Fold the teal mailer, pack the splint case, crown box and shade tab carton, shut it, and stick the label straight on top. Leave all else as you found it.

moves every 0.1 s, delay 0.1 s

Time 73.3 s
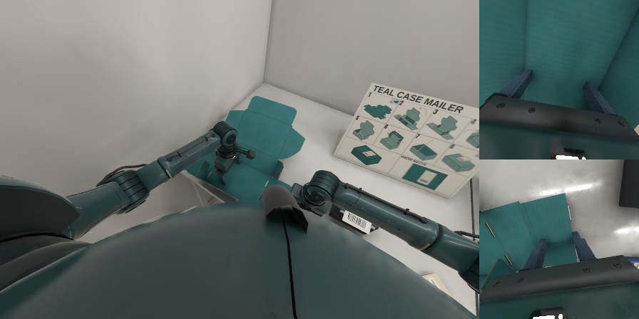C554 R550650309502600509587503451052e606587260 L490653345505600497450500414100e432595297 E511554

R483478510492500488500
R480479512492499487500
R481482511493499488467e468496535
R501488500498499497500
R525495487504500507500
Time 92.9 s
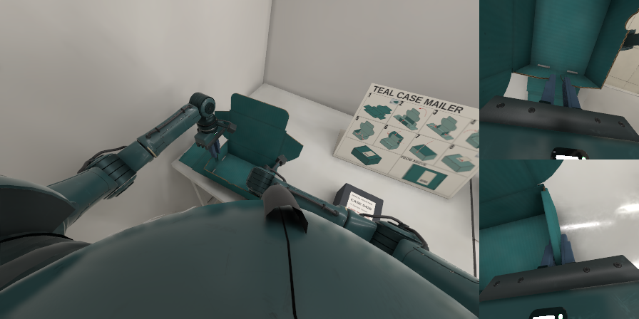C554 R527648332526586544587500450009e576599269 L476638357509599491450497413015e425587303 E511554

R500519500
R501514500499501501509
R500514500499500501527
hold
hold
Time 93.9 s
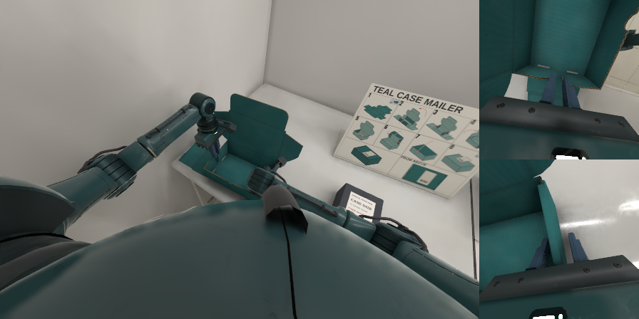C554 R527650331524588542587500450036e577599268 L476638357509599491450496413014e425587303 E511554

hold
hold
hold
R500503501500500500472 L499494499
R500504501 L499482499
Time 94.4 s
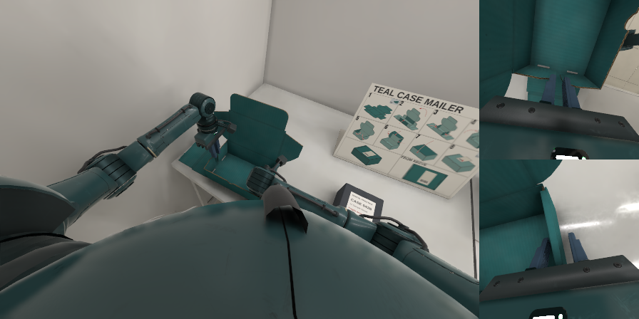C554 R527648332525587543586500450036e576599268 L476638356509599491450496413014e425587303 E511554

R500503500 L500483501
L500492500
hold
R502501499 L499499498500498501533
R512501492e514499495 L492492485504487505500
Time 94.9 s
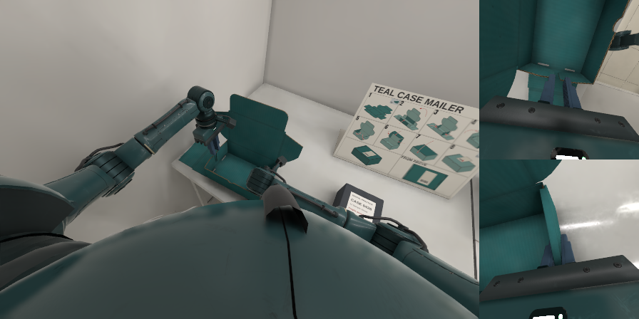C554 R527649331525587543587500450009e576599268 L476633356509599490450496413017e424586303 E511554

R524501484500500500497e526498488 L487485472508473509500
R531501479 L497489471506462508500e488511484
R531501478 L514498478502457504500e505509492
R531501480 L524505484500454501500e513508498
R531501480 L526508486500454500500e519511496
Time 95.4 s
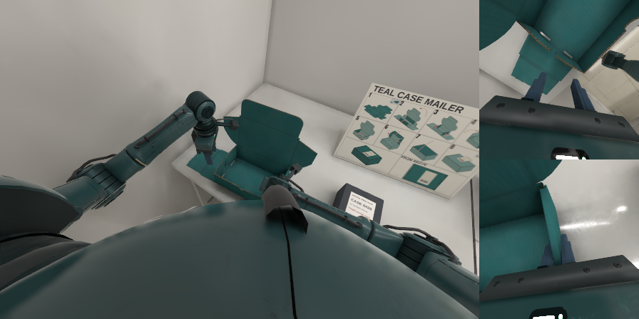C554 R540649322525587543587500450009e592597259 L476629345500600500506500400050e421591297 E511554

R531501479 L522512491499453499500
R531501479 L516519498497453498500
R531501480 L504531510495454496500
R530501480 L496540519495458495500
R530501480 L494539515497473496500
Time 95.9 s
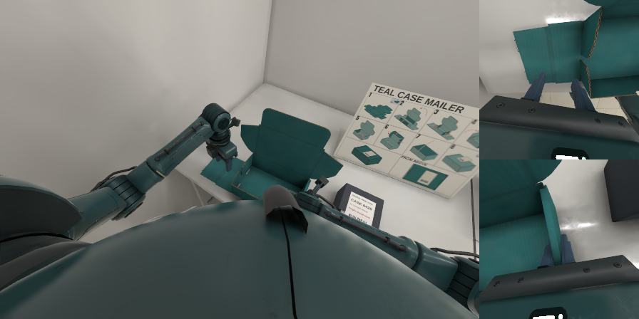C554 R556649312525587543587500450009e606592247 L484639344505600496578494437050e431598292 E511554

R529501481500499500504e525482480 L497532506499489498500
R519501487e516486488 L499524501
R507502495 L500518501
R500505500 L500510501
R500508500 L500504500
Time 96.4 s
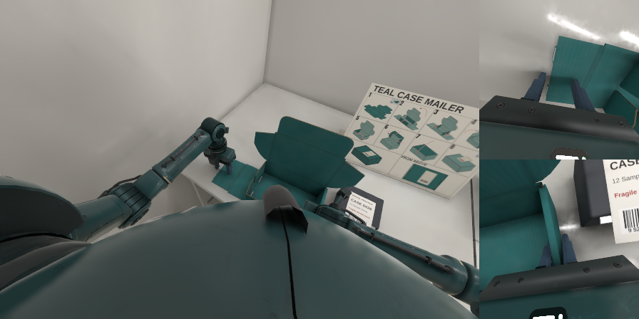C554 R565649305524587544587500451013e613587241 L483653347508600495587491451050e433600290 E511554

hold
hold
R501506500
hold
hold
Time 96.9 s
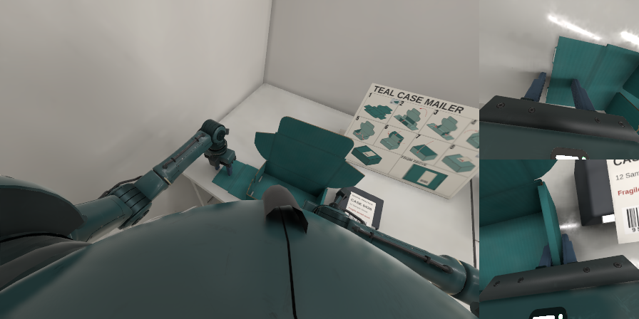C554 R565650306523587543587501451013e613587242 L483654347508600496587491451050e433600290 E511554

L500501502
L501502503
L501502503
L501502502500501500500
hold
hold
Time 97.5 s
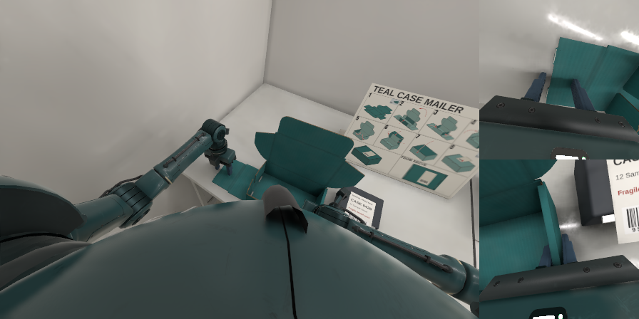C554 R565650306523587543587501451013e613587242 L483654348507600495587491451050e434599291 E511554

R501507500 L507502498
R501508500 L512501495
L512499494
L507495496500501500500
L508490496502501503500
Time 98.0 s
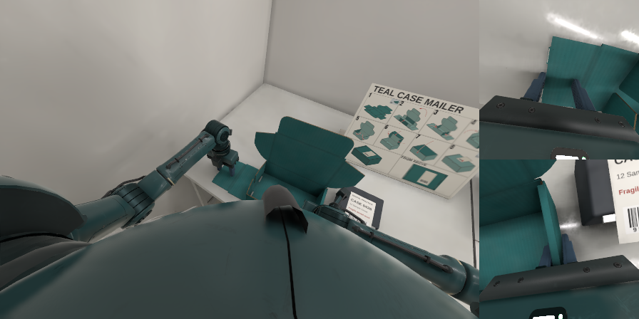C554 R565650305523588543587501451013e613587241 L485653346507600496587492451051e435600290 E511554

L510485495504500507500
L514481492506500510500
L516479490507501512500
L520481488508501514500
L518484490507500513468
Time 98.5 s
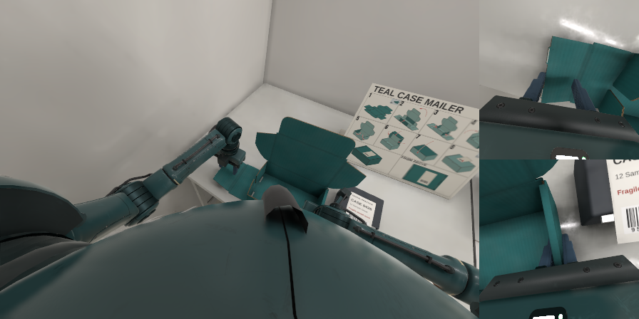C554 R565650305523588542587501451013e613587241 L489644344488599507586514451052e440599293 E511554

L499489501501500503500
L477496515495501493500
L462506524493500487500
L462515525493500487500
L470528520494500490500
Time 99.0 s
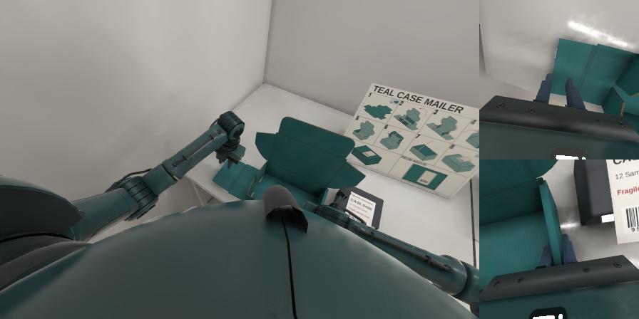C554 R565650305523588542587501451013e613587242 L481642349491599505586510450020e433597294 E511554

L480534514496500493500
L489525507498500496500
L496510503
hold
hold
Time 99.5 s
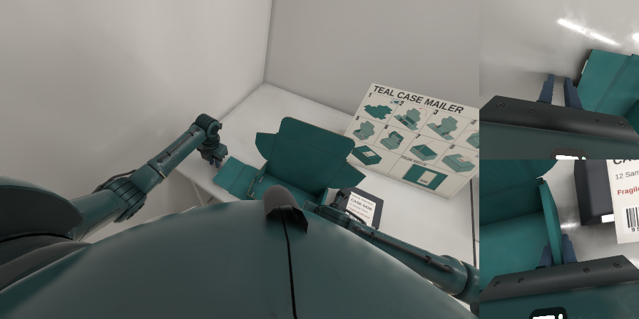C554 R565650305523588542587501451013e613587241 L473652354500600500587500450020e430597293 E511554

L508503495
L515504490499499499500
L519499488496499494500
L519493489493499487530
L528493484492500479500
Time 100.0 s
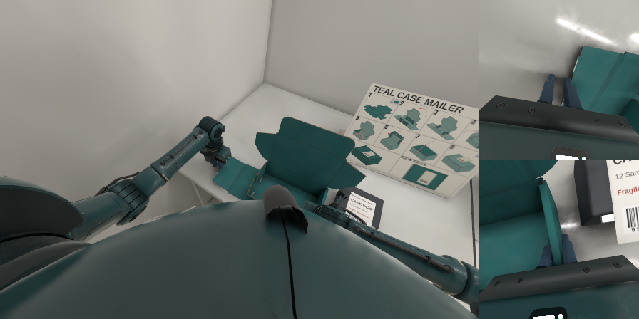C554 R565650305523588542587501451013e614587241 L478652351505600498587495451017e432598292 E511554

L536492479494500475500
L540488475497498474500
L539484475500497476500
L528477483503494480500
L529472484505494481500
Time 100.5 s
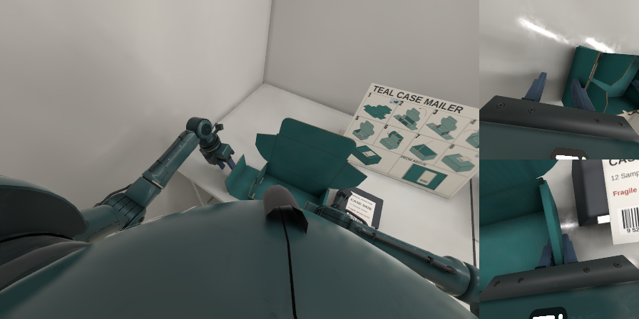C554 R566650305523588542588500452014e614587241 L492643343544590495579459455049e430604281 E511554

L534476481506493484500
L538482479507493487500
L540492478507493490500
L537502479508494494510
L530511483511495503500
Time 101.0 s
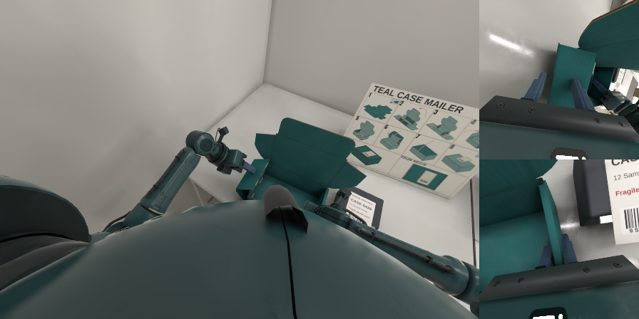C554 R566650305523588542588500452014e614587241 L510634333563576512573446459050e435610265 E511554

L521514488513497510500
L511510495510498509500
L503505499
hold
hold
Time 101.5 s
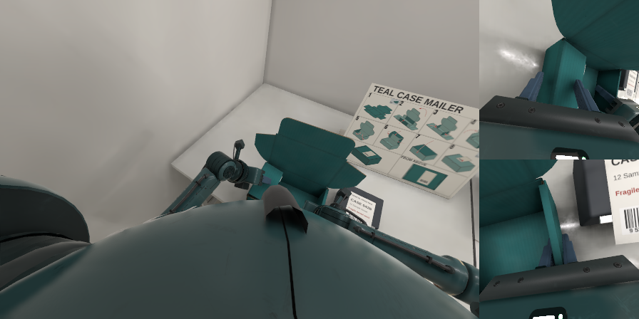C554 R566650305523588542587500452014e613587241 L518637329556579527580459455060e438612260 E511554

hold
hold
L502503501503500506500
L504505501506499511500
L506505501507499514500
L504506501507499514487
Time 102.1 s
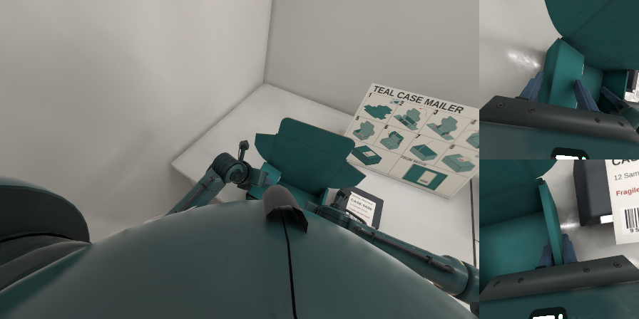C554 R566650305523588542587500451014e613587242 L519639329545583532584472454060e441612262 E511554

L501512502508499514500
L498519503508500514479
L495524504508500515500
L493522504507500515489
L492516505504500508500
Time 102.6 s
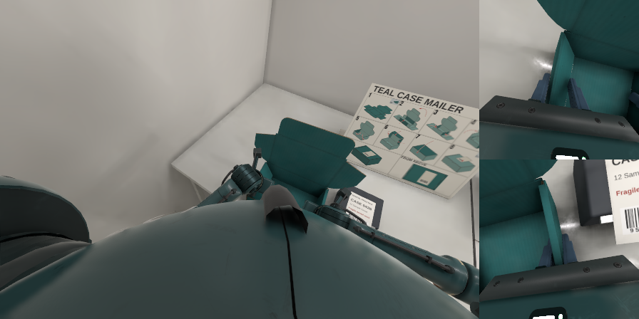C554 R565650305523588542587500451014e613587242 L518647330523586545588501452029e445612263 E511554

L490510506499500500490
L491507505498500497480
L495503503499499499500
hold
L499501501
